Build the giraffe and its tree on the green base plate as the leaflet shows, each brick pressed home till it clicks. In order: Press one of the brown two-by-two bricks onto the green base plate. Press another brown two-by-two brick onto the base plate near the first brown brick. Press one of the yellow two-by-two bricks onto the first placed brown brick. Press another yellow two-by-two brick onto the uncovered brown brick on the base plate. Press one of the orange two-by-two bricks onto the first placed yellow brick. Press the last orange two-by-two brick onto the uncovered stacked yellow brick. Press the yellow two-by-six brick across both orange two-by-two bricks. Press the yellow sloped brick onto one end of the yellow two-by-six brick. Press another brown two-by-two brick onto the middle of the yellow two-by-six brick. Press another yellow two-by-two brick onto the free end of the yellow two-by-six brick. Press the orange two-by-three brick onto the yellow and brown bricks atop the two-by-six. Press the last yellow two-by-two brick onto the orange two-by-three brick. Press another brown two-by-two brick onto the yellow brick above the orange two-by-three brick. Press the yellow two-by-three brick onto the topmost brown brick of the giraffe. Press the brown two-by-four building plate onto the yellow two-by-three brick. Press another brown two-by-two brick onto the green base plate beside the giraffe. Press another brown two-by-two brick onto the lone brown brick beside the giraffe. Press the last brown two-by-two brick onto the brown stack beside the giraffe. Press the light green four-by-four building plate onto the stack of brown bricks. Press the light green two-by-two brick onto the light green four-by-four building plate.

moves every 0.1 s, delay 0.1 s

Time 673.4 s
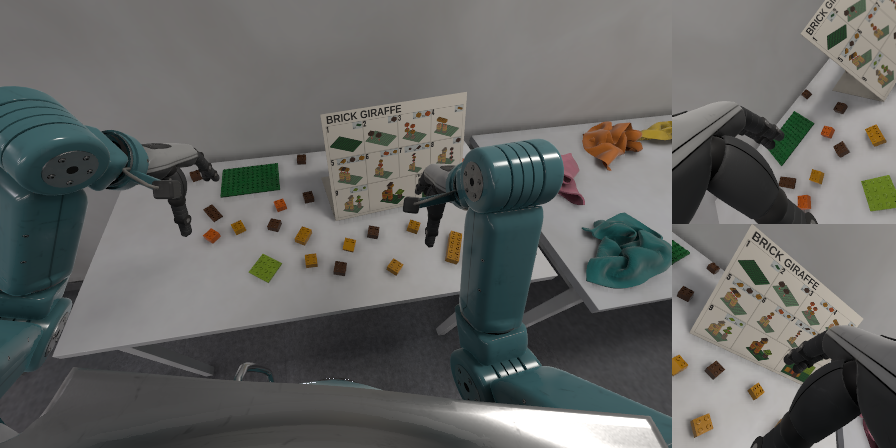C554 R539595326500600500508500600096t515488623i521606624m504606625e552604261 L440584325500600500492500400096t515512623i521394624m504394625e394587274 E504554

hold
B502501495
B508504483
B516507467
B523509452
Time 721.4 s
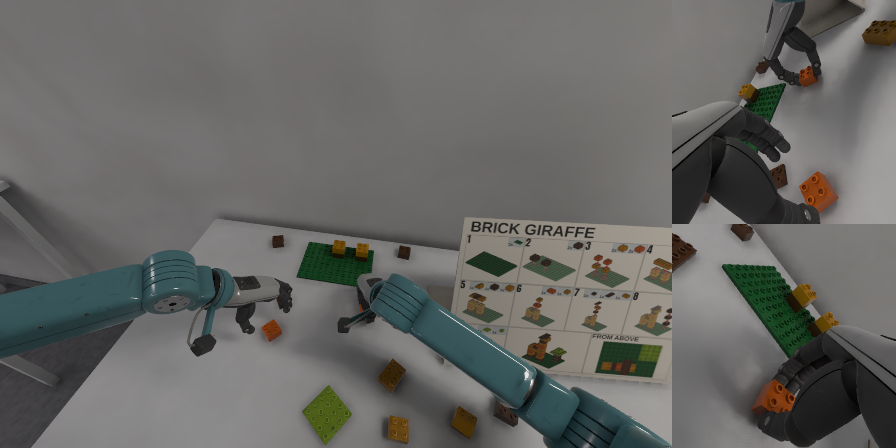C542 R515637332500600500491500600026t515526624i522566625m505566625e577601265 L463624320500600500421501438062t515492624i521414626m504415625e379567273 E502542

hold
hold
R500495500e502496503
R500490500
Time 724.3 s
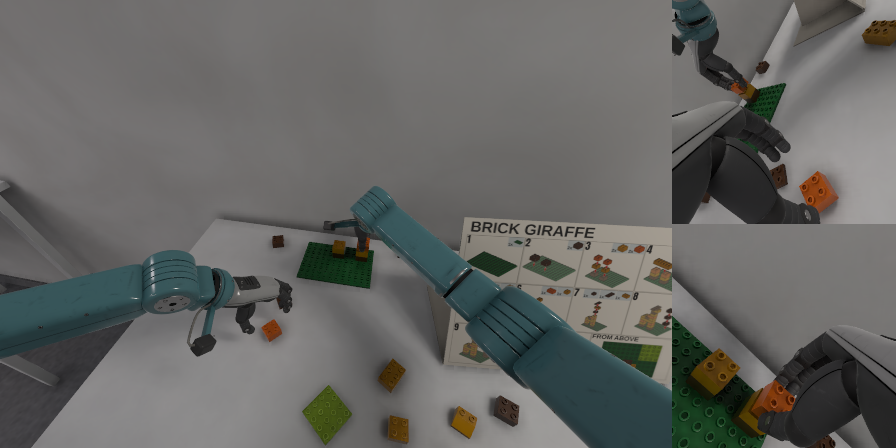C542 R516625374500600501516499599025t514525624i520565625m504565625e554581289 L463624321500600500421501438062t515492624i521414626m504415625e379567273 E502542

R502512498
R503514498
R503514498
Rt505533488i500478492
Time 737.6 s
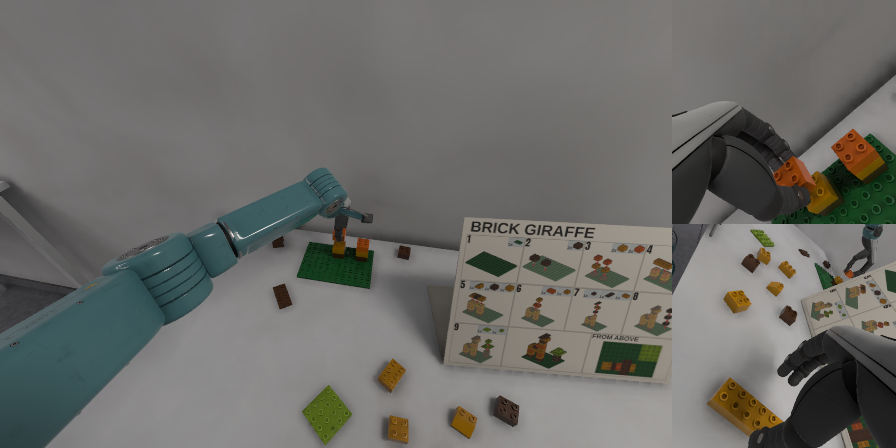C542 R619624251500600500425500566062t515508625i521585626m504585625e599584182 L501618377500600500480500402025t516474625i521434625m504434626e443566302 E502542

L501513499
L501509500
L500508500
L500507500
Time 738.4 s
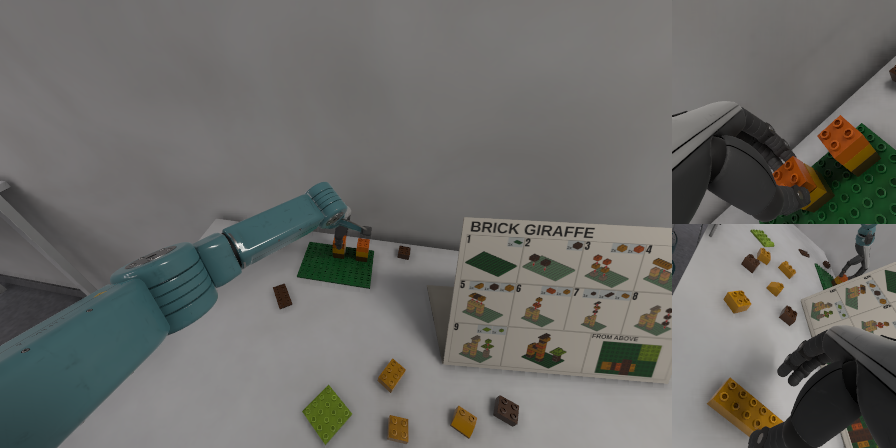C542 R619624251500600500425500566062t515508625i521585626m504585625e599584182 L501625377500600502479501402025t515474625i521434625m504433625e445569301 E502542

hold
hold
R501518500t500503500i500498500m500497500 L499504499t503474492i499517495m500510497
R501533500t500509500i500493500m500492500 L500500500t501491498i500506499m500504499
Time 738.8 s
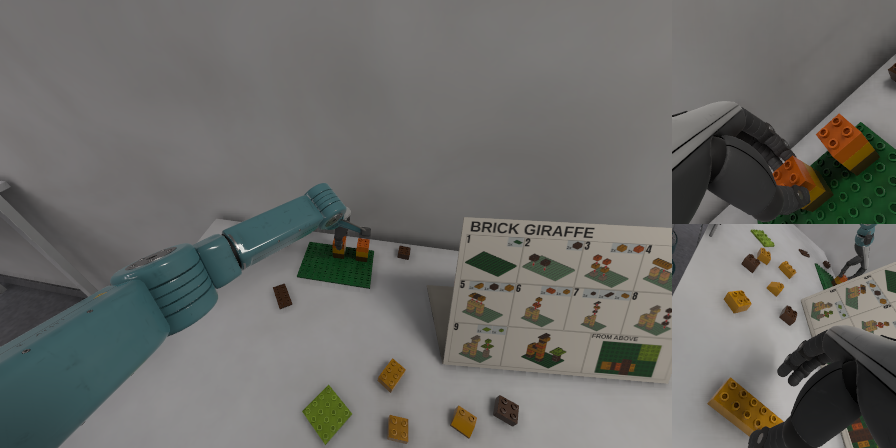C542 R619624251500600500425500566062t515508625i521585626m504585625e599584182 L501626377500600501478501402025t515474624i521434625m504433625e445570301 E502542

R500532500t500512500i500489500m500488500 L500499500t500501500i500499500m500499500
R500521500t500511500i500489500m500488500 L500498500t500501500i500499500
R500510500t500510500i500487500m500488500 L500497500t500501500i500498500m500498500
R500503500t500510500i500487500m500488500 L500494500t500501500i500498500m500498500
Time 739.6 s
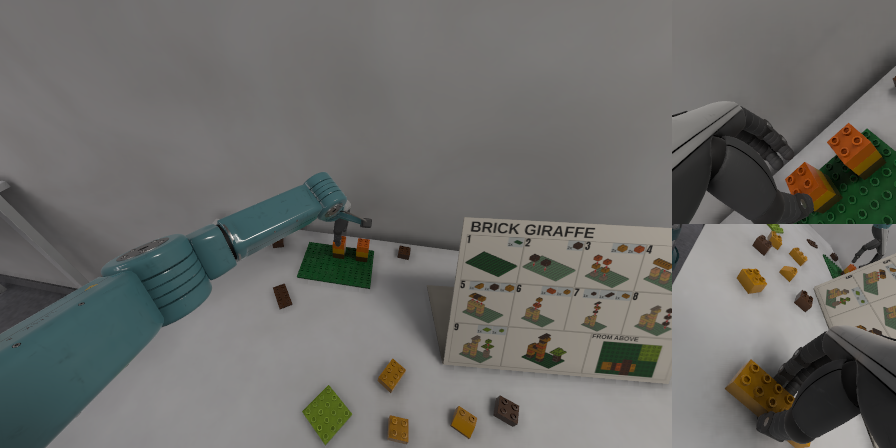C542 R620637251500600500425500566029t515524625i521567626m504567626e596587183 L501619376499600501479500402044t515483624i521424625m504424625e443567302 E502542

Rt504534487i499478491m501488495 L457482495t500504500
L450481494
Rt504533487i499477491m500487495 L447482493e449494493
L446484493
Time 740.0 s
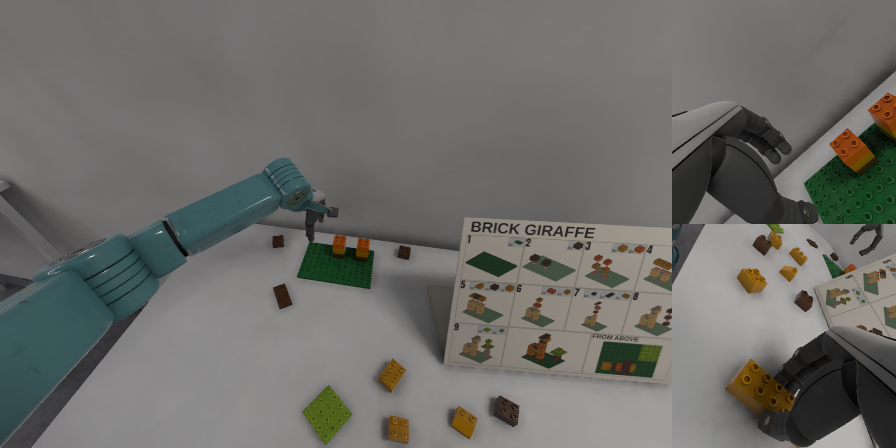C542 R620637251500600500425500566026t515526624i521566625m505566625e596587183 L482611374500600501479501402056t515489624i521418626m504418626e425567302 E502542

L445486493
L445489493
L445491493
L446493493
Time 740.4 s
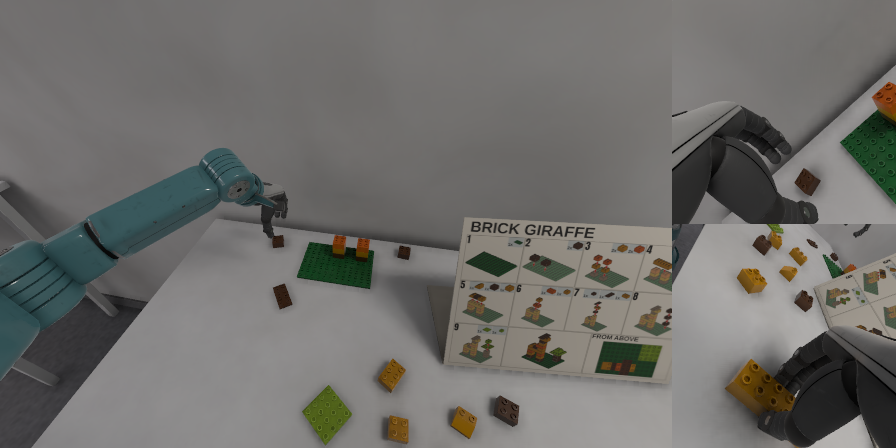C542 R620637251500600500425500566025t515525624i521565625m504566625e596587183 L459605372500600501479501402056t515489624i521418626m504418626e405564296 E502542

L454496494
L465499496e478493486
L481500498
hold
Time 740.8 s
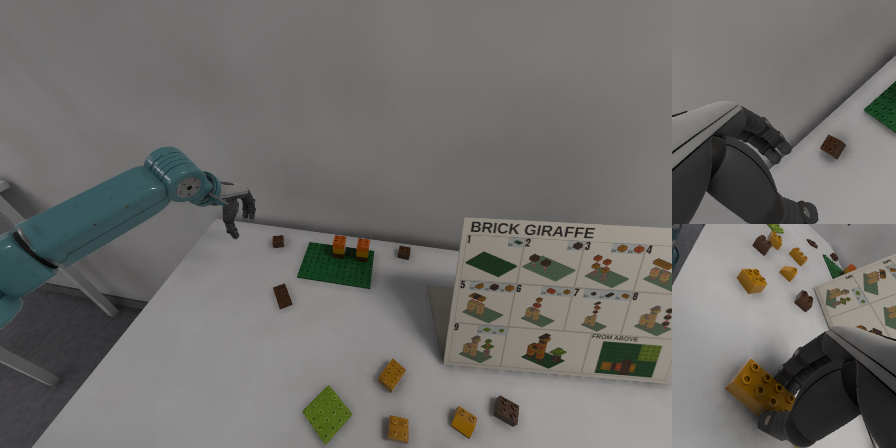C542 R620637251500600500425500566025t515525624i521565625m504566625e596587183 L441604370500600501479500402056t515489624i521418626m504418626e392562289 E502542

hold
hold
hold
R500495500
R500490500
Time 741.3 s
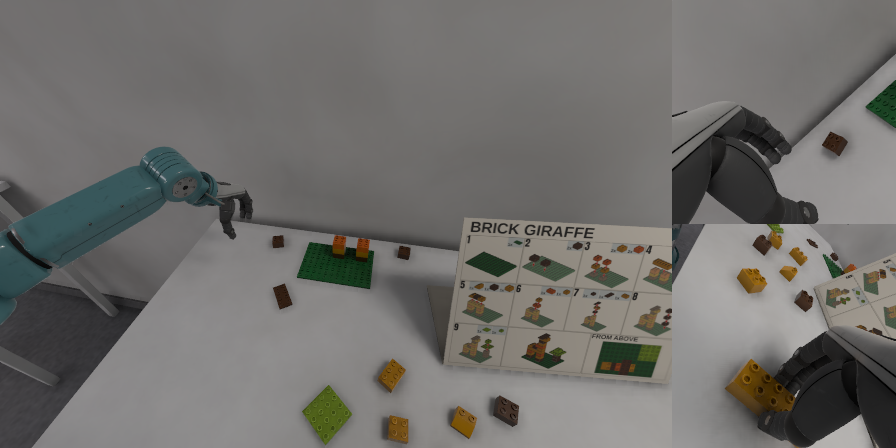C542 R620637251500600500425500566025t515525624i521565625m504566625e596587183 L441604370499600500479500402056t515489624i521418626m504418626e391562288 E502542

R500483500
R498479501500500501500
R491481508498504505500
R482486517496508510500
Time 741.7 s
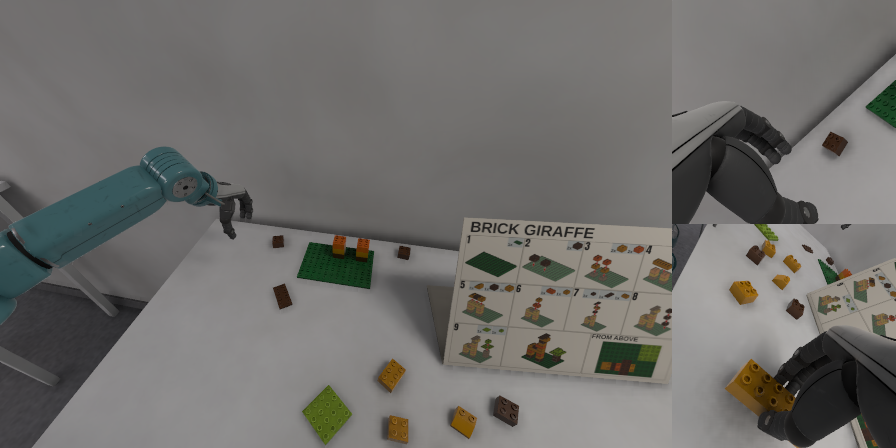C542 R619630252499600500426499567025t515525624i521565625m504566625e597586183 L441604370499600500479500402056t515489624i521418626m504418626e391562288 E502542

R476488522494509512500 L500501500
R473487523494508512500
R468483527493508513500
R465480530492509514500
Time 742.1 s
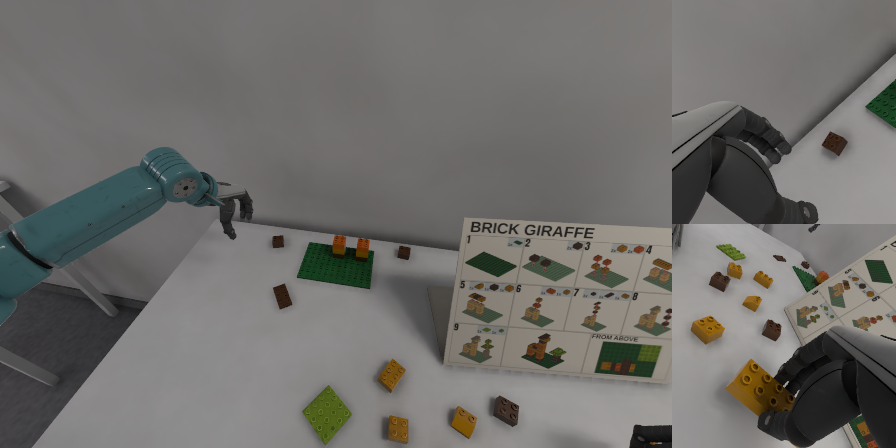C542 R608624260482598493435493576025t515525624i521565625m504566625e600587187 L441604370499600500479500402056t515489624i521418626m504418626e391562288 E502542

R469482527493507512500
R475486521495505509500
R478487518496504507500
R477487518495503507500
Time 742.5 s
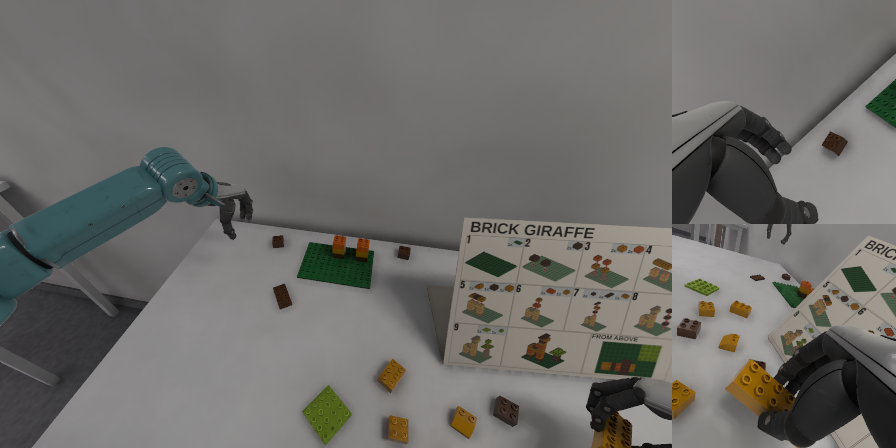C542 R595617271466593486444492582025t515525624i521565625m504566625e604589194 L441604370499600500479500402056t515489624i521418626m504418626e391562288 E502542

R474485521494503507500
R469482525493503508500
R466480527493503508500
R466480526493503507500
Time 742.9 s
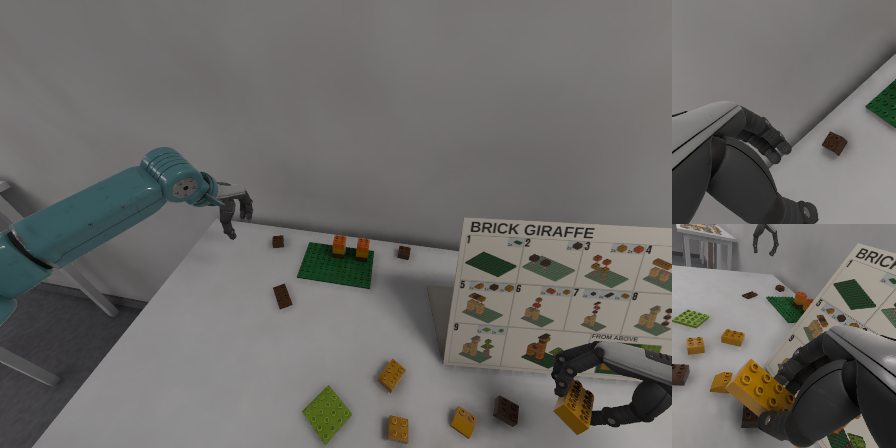C542 R583609280456587479448494585025t515525624i521565625m504566625e608589202 L441604370499600500479500402056t515489624i521418626m504418626e391562288 E502542

R470482523494502506500
R474484520494501505500
R476486518495501504500
R476486518495501504500
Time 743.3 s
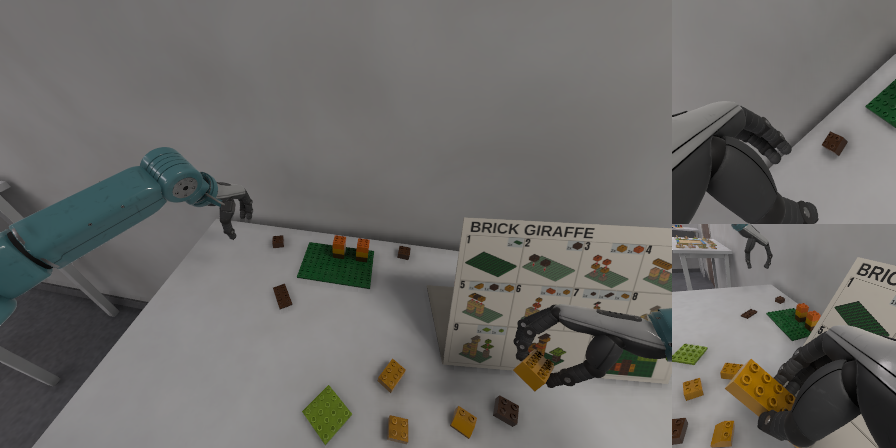C542 R570602290448581472450498587025t515525624i521565625m504566625e613588215 L441604370499600500479500402056t515489624i521418626m504418626e391562288 E502542

R472484520494501504500
R468482523493501504500e501499540
R465481525493501503500e496501545
R464481525493500503500
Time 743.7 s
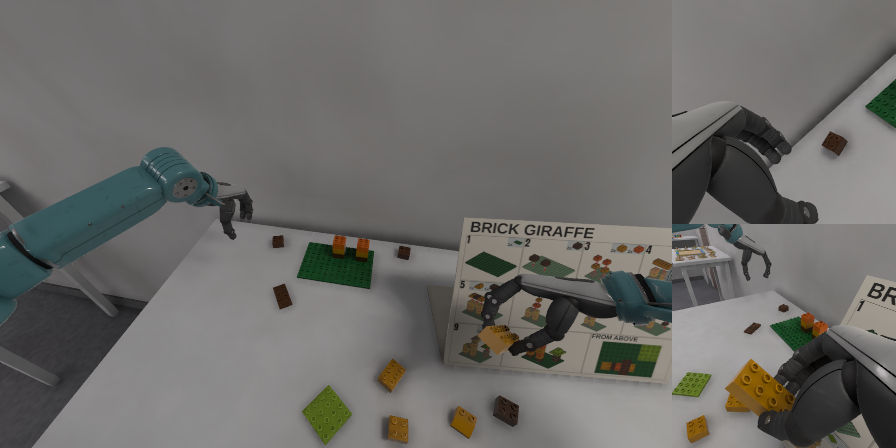C542 R558595298444575465451504587025t515525624i521565625m504566625e616586229 L441604370499600500479500402056t515489624i521418626m504418626e391562288 E502542

R460481526492500502500
R459482525492500500500
R473487516495500500500
R490494506
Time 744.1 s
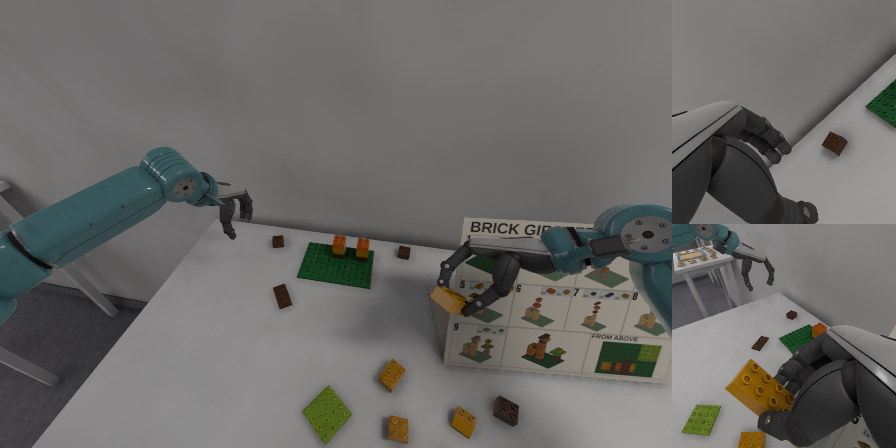C542 R543588307443570457450513586025t515525624i521565625m504566625e611586250 L441604370499600500479500402056t515489624i521418626m504418626e391562288 E502542

hold
hold
hold
R483495511497500499500
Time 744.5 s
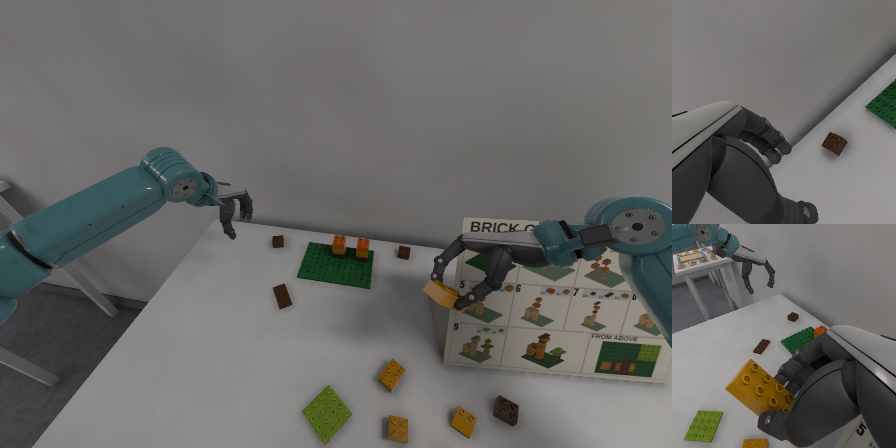C542 R541586309443569456450513586025t515525624i521565625m504566625e609586254 L441604370499600500479500402056t515489624i521418626m504418626e391562288 E502542

R465489521493500497500
R454486528492500495500
R452489528492500492500
R452495529493501489500
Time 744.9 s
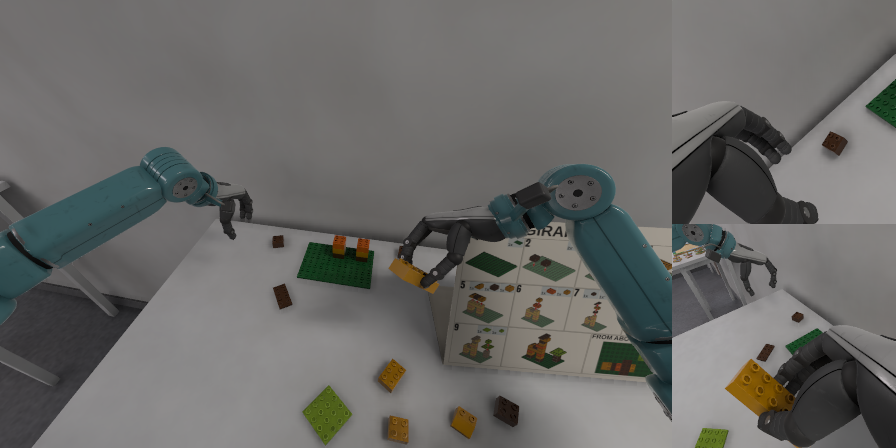C542 R529583316446568450451522584025t515525624i521565625m504566625e601584268 L441604370499600500479500402056t515489624i521418626m504418626e391562288 E502542

R453502529495502487500
R459509528497504486500
R467514526499505486500m500488496
R478516522501505487500
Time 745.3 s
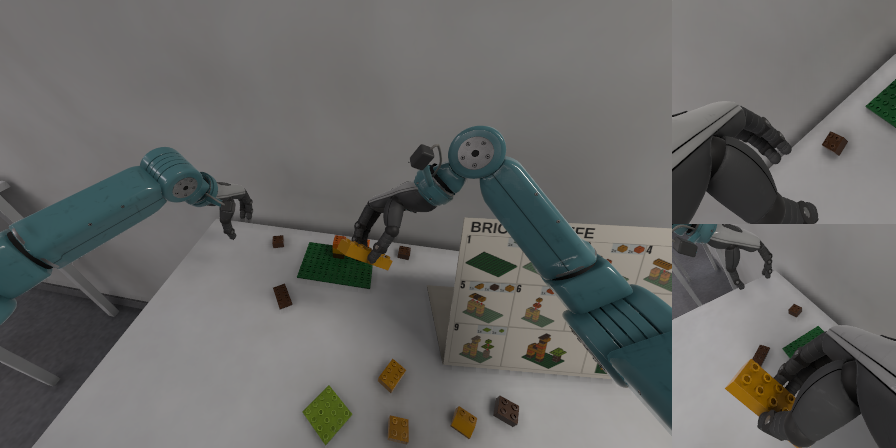C542 R511583328457572445458538582025t515525624i521565625m504566625e584576287 L441604370499600500479500402056t515489624i521418626m504418626e391562288 E502542

R486516519503505489500
R489516518504505490500
R489516518504505490500
R491519521505506488500
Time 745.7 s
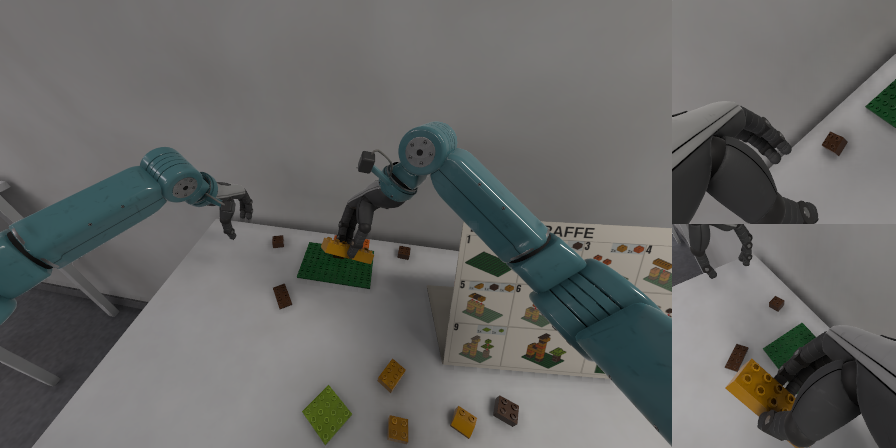C542 R503591338468580450473543586025t515525624i521566625m504566625e574571293 L441604370499600500479500402056t515489624i521418626m504418626e391562288 E502542

R493524525507508487500
R496525528509509487500
R499525529510509487500
R502522528511509489500
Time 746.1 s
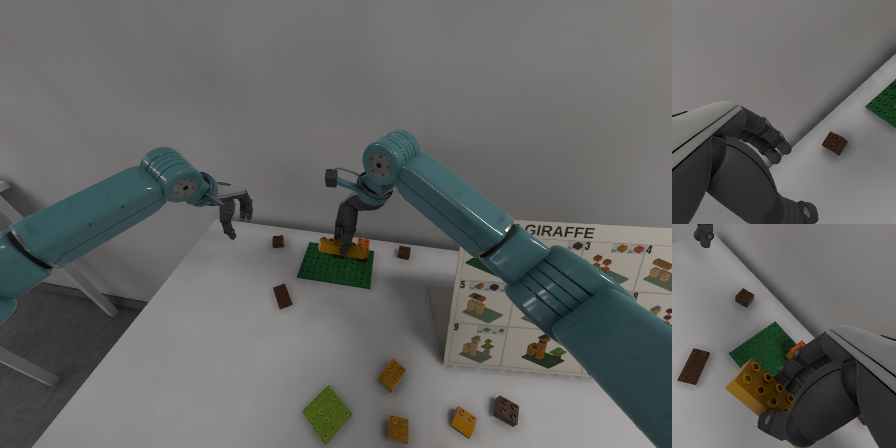C542 R501600348477588459488539591025t515525624i521566625m504566625e565568296 L441604370499600500479500402056t515489624i521418626m504418626e391562288 E502542

R503520526511509490500
R504515523510507492500
R505511520509506494500
R506509519509506494500
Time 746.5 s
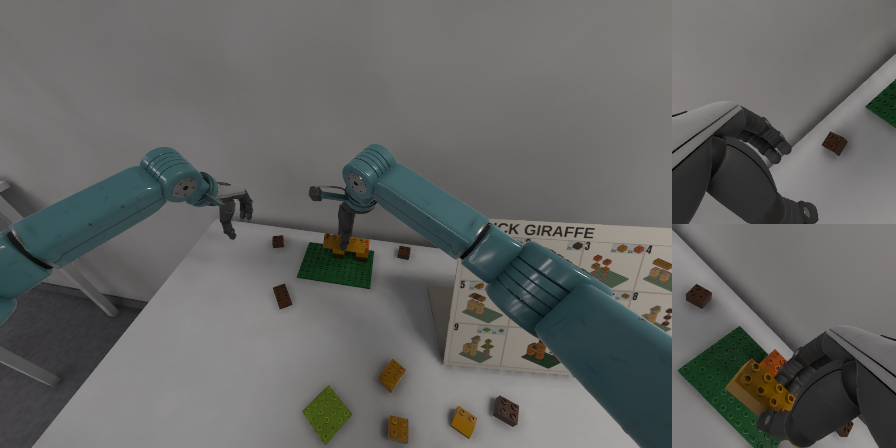C542 R503608359487596475504526596025t515525624i521566625m504566625e559567296 L441604370499600500479500402056t515489624i521418626m504418626e391562288 E502542

R506509519509506494500
R506509523511506494500
R508509526513507493500
R507506521511506495500
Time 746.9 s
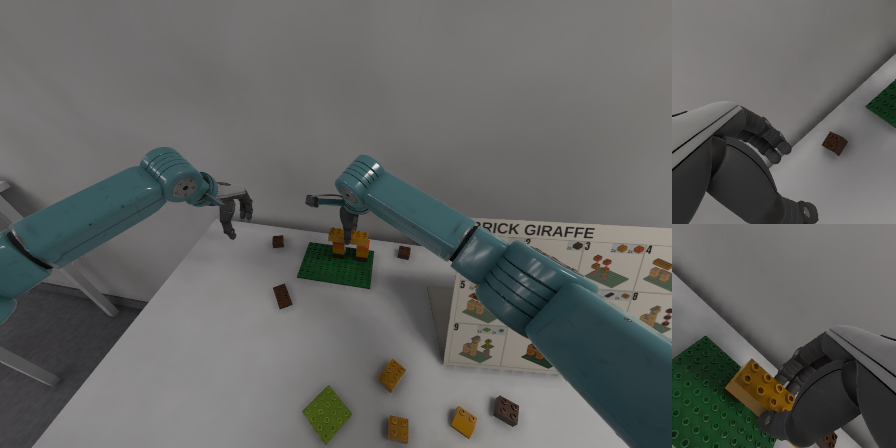C542 R506612369494599489514512598025t515525624i521566625m504566625e556567297 L441604370499600500479500402056t515489624i521418626m504418626e391562288 E502542

R505503513507504497500
R503501506
R501500502
R500500500501500499500
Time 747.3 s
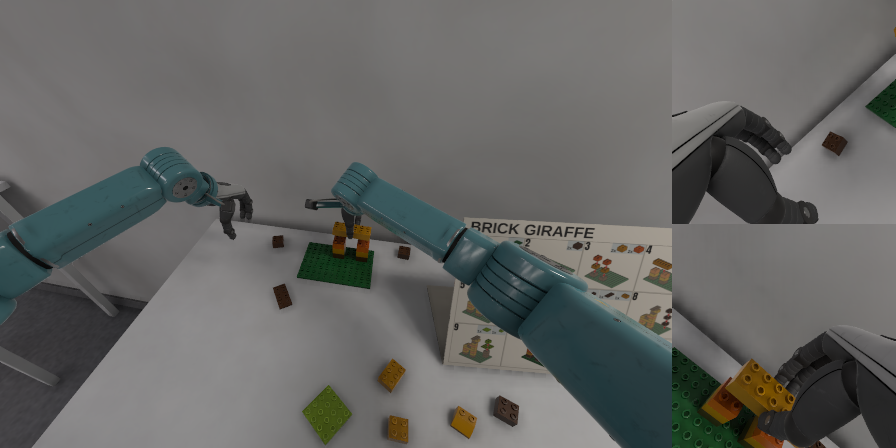C542 R508614376499600500521500598025t515525624i521566625m504566625e553566297 L441604370499600500479500402056t515489624i521418626m504418626e391562288 E502542

hold
R500500500500500500500
R500504500500499500500
R500510500500498499500
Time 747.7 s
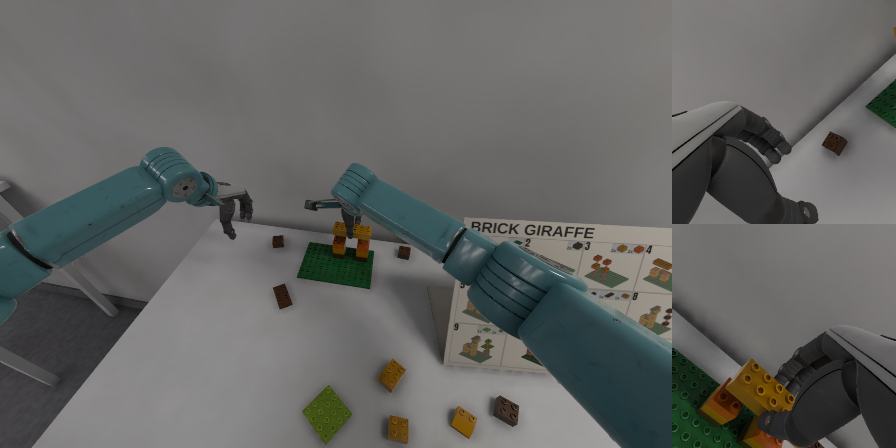C542 R508614376500600501521499598025t515525624i521566625m504566625e553567297 L441604370499600500479500402056t515489624i521418626m504418626e391562288 E502542

R500513500500498498500
R499511500
R500509500
R500507500
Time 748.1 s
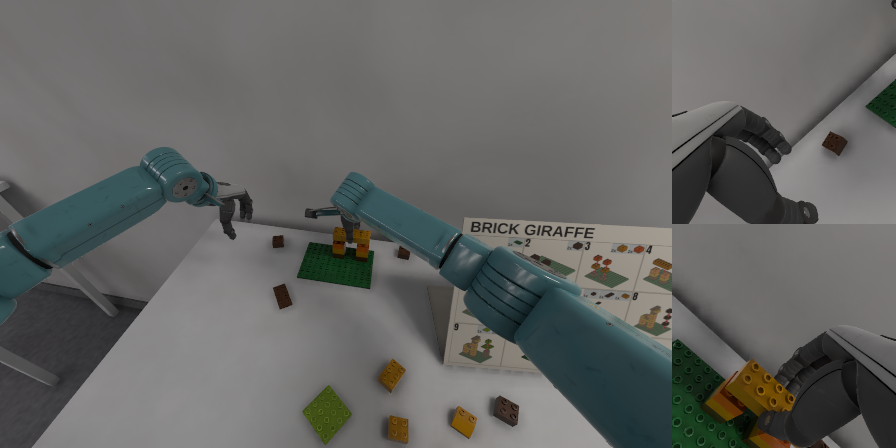C542 R508619376502600501519499598025t515525624i521566625m504566625e552568296 L441604370499600500479500402056t515489624i521418626m504418626e391562288 E502542

R500507500
R501508499
R502511498
R503516498
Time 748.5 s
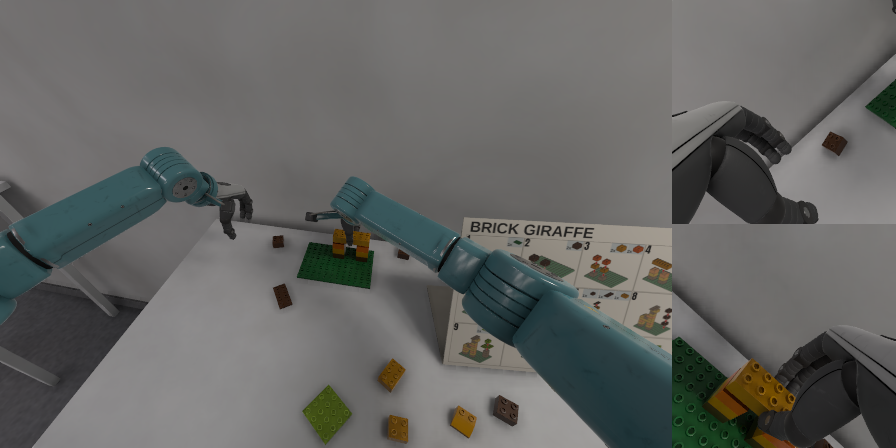C542 R508620376502600502519498598025t515526624i521566625m504566625e551569296 L441604370499600501479500402056t515489624i521418626m504418626e391562289 E502542

R503518497
hold
hold
hold
hold
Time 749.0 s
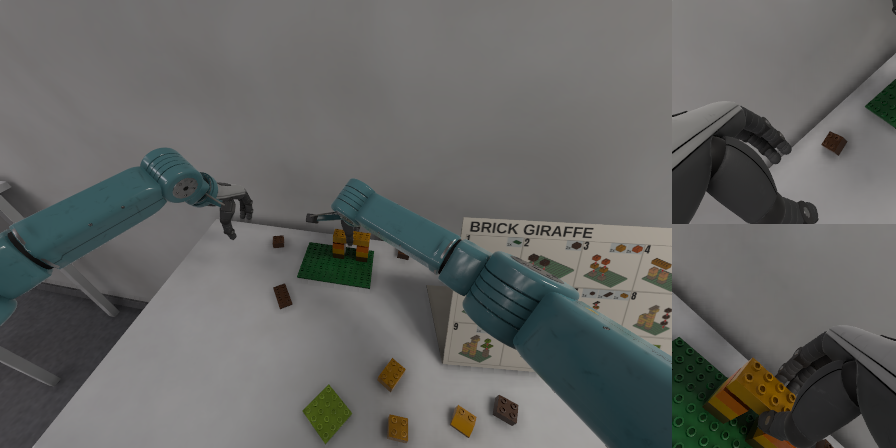C541 R508621376501600502518497598025t515526624i521566625m504566625e552570296 L441604370499600501479500402056t515489624i521418626m504418626e391562289 E502542

R501508499
R500501500
R500500500
hold
R500500499
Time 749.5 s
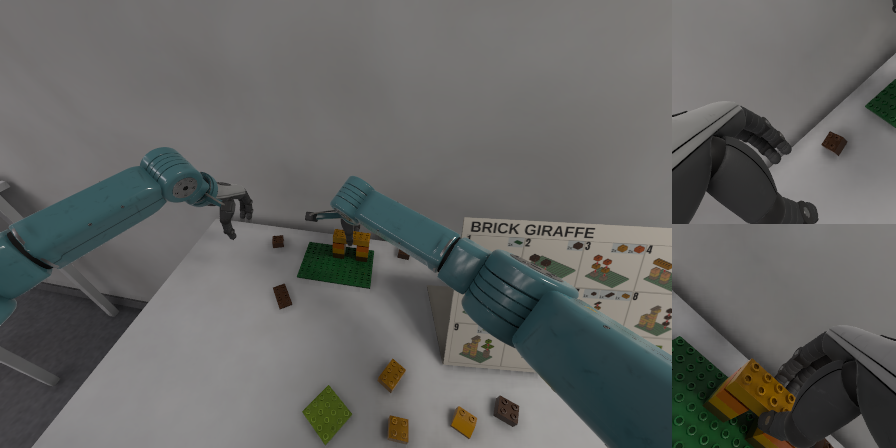C542 R508620376502600501519499598025t515525624i521565625m504566625e551569295 L441604369499600500479500402056t515489624i521418626m504418626e391562288 E502542

R500501499
R500505499
R501508499
R502512498
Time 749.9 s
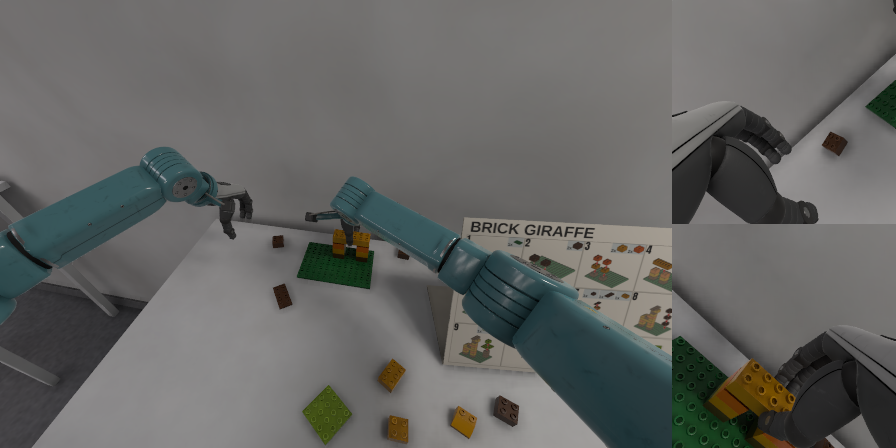C542 R508621376502600501519499598025t515525624i521565625m504566625e551569295 L441604370499600500479500402056t515489624i521418626m504418626e391562288 E502542

R503516498
R503516498
R503515498
hold
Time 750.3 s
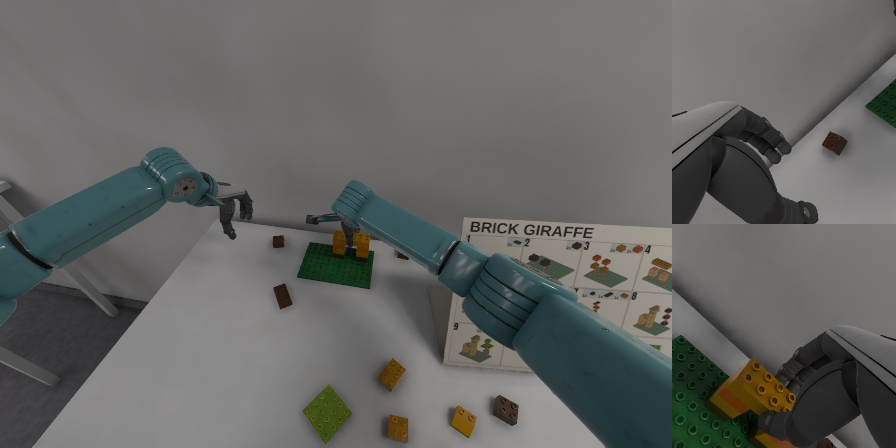C542 R508622376501600502518498598025t515525624i521565625m504566625e552570295 L441604370499600501479500402056t515489624i521418626m504418626e391562289 E502542

hold
R501506499t501517495i499488496m501494498
R500500500t500499500i500499500m500499500e501496502
R500499500i500501500m500501500
R500498500t500499500i500502500m500502500
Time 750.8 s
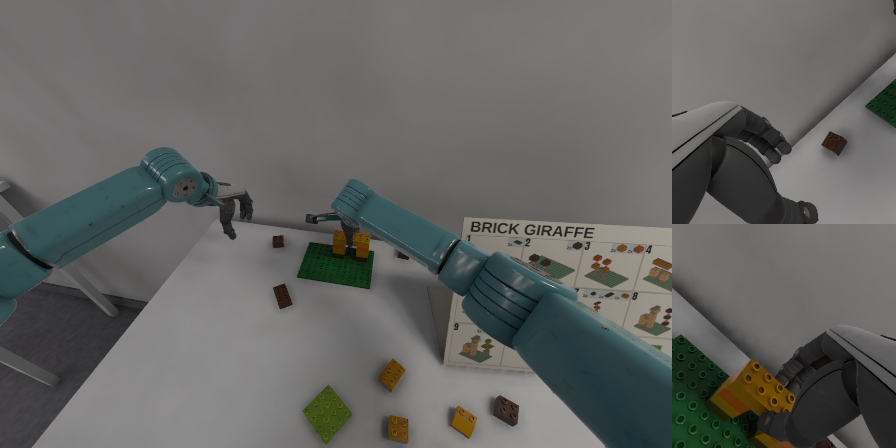C542 R508621375502600501519499598027t515524624i521566625m504566625e552569295 L441604370499600500479500402056t515489624i521418626m504418626e391562288 E502542

R500497500t500499500i500502500m500502500
R500494500t500499500i500502500m500503500
R500487500t500493500i500508500m500508500
R500481500500499499500t500489500i500513500m500513500
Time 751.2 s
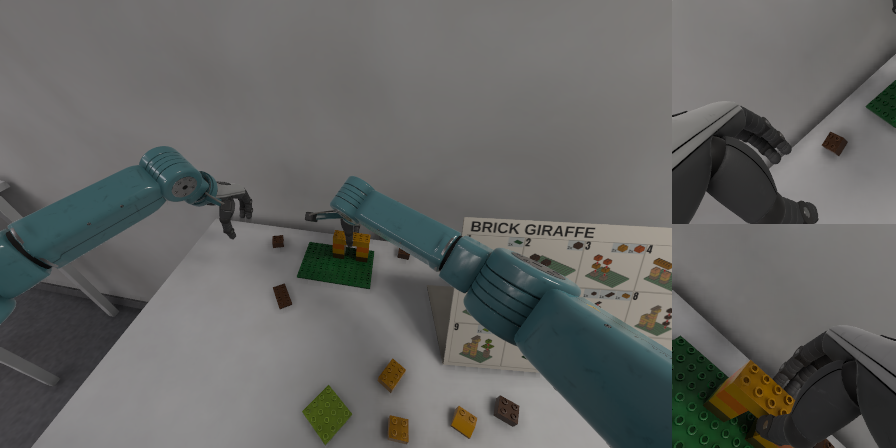C542 R508620375502600501519499598032t515522624i521568626m504569625e552568296 L441604369499600500479500402056t515489624i521418626m504418626e391562288 E502542

R500484497499495497500t500487500i500515500m500514500
R499491495498490495500
R499496494498489494500t500496500
R500497494498490494500
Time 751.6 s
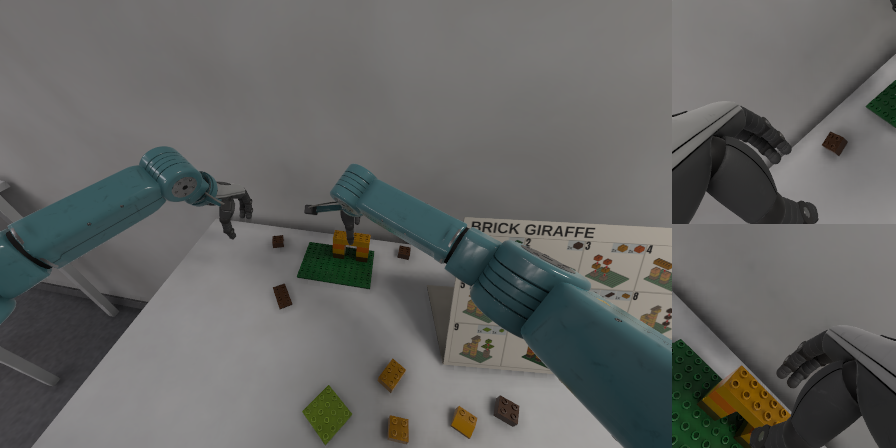C542 R508614374506600500512499599059t515510624i521584626m504583625e554566297 L441604369499600500479500402056t515489624i521418626m504418626e391562288 E502542

R500497494498490494500
R500497495498490494500
R499496494498489493500
R500496493498489493500
